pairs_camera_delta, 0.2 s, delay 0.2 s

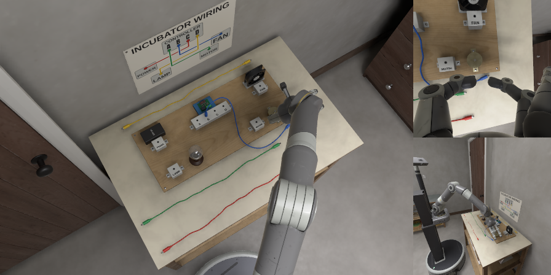R 298 -93 1463, -1 0 100, 92 -39 1, 22, tips 0 -24 158, 30 125 157, 0 22 160, -30 124 157. Base. Camera 1453, 0 -35 -94

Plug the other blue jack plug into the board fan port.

position x=+21 y=+19 z=+50 rotation rx=-3.0 ry=-0.9 rz=-8.9 grip=+1 thumb thumb_x=+0 thumb_y=+0 thumb_z=+0 index index_x=+0 index_y=-1 index_z=+0 middle middle_x=+0 middle_y=+0 middle_z=+0 ring ring_x=+0 ring_y=+0 ring_z=+0 | base forward=+0 left=+0 turn_left=+0.0
